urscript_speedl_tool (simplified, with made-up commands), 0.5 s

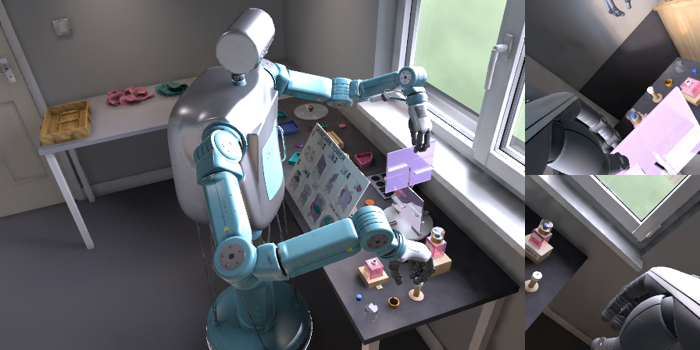R 262 782 646, 0 100 0, 98 0 21, 21, tips 15 29 125, 21 65 126, 4 65 125. L 428 766 1152, 2 100 0, -19 0 98, 0, tips 15 -39 124, 21 -54 125, 5 -52 125. Base. Camera 1844, -5 58 81, 100 8 0

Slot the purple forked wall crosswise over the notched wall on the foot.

right: speedl(in_tool([0.000, 0.000, 0.000, 0.00, 0.00, 0.00]), a=5)
right: rq_move(198)
right: set_thumb([0.000, 0.000, 0.000])
right: set_index([0.000, 0.000, 0.000])
right: set_middle([0.000, 0.000, 0.000])
left: speedl(in_tool([0.000, 0.001, 0.019, 0.00, 0.00, 0.00]), a=5)
left: rq_move(255)
left: set_thumb([0.000, 0.000, 0.000])
left: set_index([0.000, 0.000, 0.000])
left: set_middle([0.000, 0.000, 0.000])
set_base([0.000, 0.000, 0.000])
